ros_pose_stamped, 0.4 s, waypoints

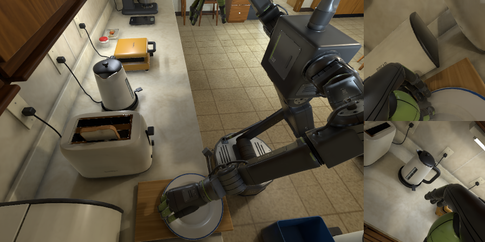R 424 -55 372, 0 0 -100, 100 0 0, 96, tips 15 -12 123, 21 106 124, 4 106 125, -13 107 122, -28 104 102. L 620 492 41, 39 6 -92, -90 -16 -40, 15, tips 15 -31 125, 21 -61 125, 4 -61 125, -12 -62 121, -27 -64 109. Camera 599 645 636, -7 -64 -77, -99 10 1
right_pose: {position: {x: 0.4241, y: -0.0546, z: 0.3722}, orientation: {x: -0.707, y: -0.707, z: 0.001, w: 0.000}}
right_gripper: {position: 0.0960}
right_thumb: {thumb_x: 0.0149, thumb_y: -0.0120, thumb_z: 0.1231}
right_index: {index_x: 0.0211, index_y: 0.1056, index_z: 0.1242}
right_middle: {middle_x: 0.0039, middle_y: 0.1063, middle_z: 0.1253}
right_ring: {ring_x: -0.0125, ring_y: 0.1067, ring_z: 0.1216}
right_little: {little_x: -0.0282, little_y: 0.1043, little_z: 0.1022}
left_pose: {position: {x: 0.6195, y: 0.4918, z: 0.0410}, orientation: {x: -0.751, y: 0.629, z: -0.135, w: 0.152}}
left_gripper: {position: 0.0146}
left_thumb: {thumb_x: 0.0148, thumb_y: -0.0313, thumb_z: 0.1246}
left_index: {index_x: 0.0208, index_y: -0.0608, index_z: 0.1253}
left_middle: {middle_x: 0.0038, middle_y: -0.0610, middle_z: 0.1250}
left_ring: {ring_x: -0.0123, ring_y: -0.0624, ring_z: 0.1212}
left_little: {little_x: -0.0272, little_y: -0.0640, little_z: 0.1092}

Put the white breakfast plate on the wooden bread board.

right_pose: {position: {x: 0.4242, y: -0.0544, z: 0.3722}, orientation: {x: -0.707, y: -0.707, z: 0.000, w: 0.001}}
left_pose: {position: {x: 0.6380, y: 0.4909, z: 0.0491}, orientation: {x: -0.751, y: 0.628, z: -0.135, w: 0.153}}
left_gripper: {position: 0.0149}
left_thumb: {thumb_x: 0.0153, thumb_y: -0.0318, thumb_z: 0.1248}
left_index: {index_x: 0.0218, index_y: -0.0629, index_z: 0.1253}
left_middle: {middle_x: 0.0038, middle_y: -0.0620, middle_z: 0.1260}
left_ring: {ring_x: -0.0124, ring_y: -0.0624, ring_z: 0.1213}
left_little: {little_x: -0.0273, little_y: -0.0637, little_z: 0.1092}
